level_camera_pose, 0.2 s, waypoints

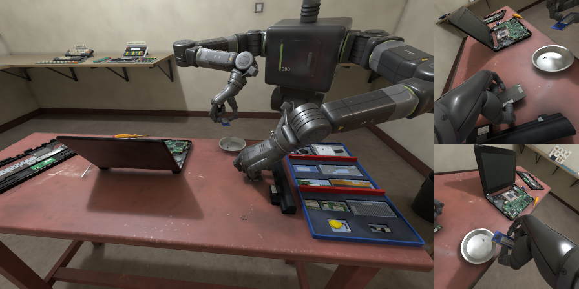R 21 322 652, 8 97 -24, -97 2 -25, 15, tips 18 26 107, 18 66 108, 6 45 64, -10 42 58, -22 41 52. L 99 385 448, 2 97 26, 100 -3 1, 21, tips 17 -21 107, 17 -71 108, 7 -45 65, -10 -41 58, -22 -40 53. Base. Camera 399, -1 54 84, 100 2 0
R505581413508597476403502475015t500500500i500500500m500500500r500500500l500500500 L525596362502597526600497501021t500500500i500500500m500500500r500500500l500500500 B500500500

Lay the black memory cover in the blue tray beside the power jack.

R510576409512597477407503465000t499503497i500495498r501500500l501499500 L533589358499597526597495522018t499499499i501505498m500501502r500499502l500499501
